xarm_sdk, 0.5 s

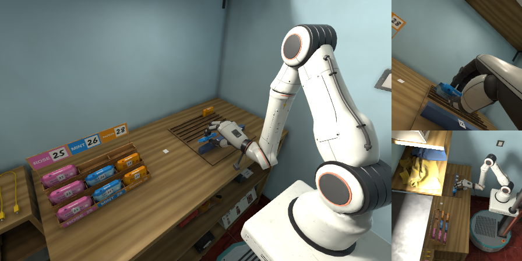R 599 -31 929, 77 9 -64, 63 8 77, 18, tips 21 47 177, 34 86 178, 9 85 178, -15 61 79, -31 60 72. Base. Camera 56 459 1493, 65 -48 -59, -57 -82 4
arm.set_servo_cartesian([598.9, -31.4, 929.2, 129.6, 0.5, 96.9])
arm.set_gripper_position(109)
arm.move_thumb(21.0, 46.7, 176.8)
arm.move_index(33.7, 85.8, 178.1)
arm.move_middle(8.9, 85.3, 178.0)
arm.move_ring(-14.7, 61.3, 79.4)
arm.move_little(-31.4, 59.6, 72.0)
base.move(0.0, 0.0, 0.0)

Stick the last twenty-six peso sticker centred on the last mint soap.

arm.set_servo_cartesian([586.9, -38.6, 917.3, 126.0, 0.3, 96.9])
arm.set_gripper_position(16)
arm.move_thumb(22.3, 57.8, 173.9)
arm.move_index(32.7, 80.3, 176.4)
arm.move_middle(8.2, 80.6, 176.1)
arm.move_ring(-15.1, 61.8, 79.0)
arm.move_little(-30.8, 59.5, 72.0)
base.move(0.0, -0.1, 0.0)
